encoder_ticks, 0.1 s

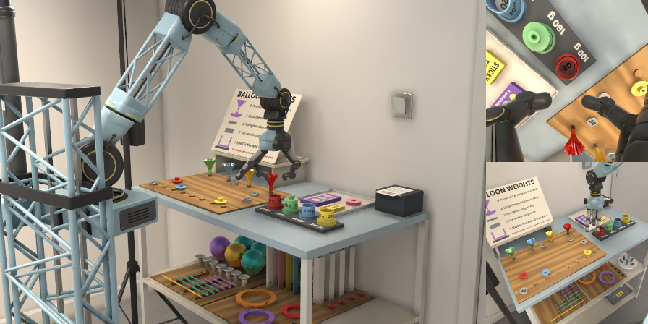R joints 36 30 22 105 -14 47 -126, 667 -207 108, 1 0 -100, -48 87 0, 45, tips 0 -36 158, 30 125 156, 0 33 161, -30 125 157. Torso joints 451. Camera -1037 -1296 584, 79 57 -20, 58 -81 -1
2460,2388,2301,3244,1885,2587,616,45,0,-36,158,30,125,156,0,33,161,-30,125,157,451

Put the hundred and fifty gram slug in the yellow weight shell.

2414,2395,2311,3221,1884,2601,654,45,0,-35,158,30,125,156,0,32,161,-30,125,157,451
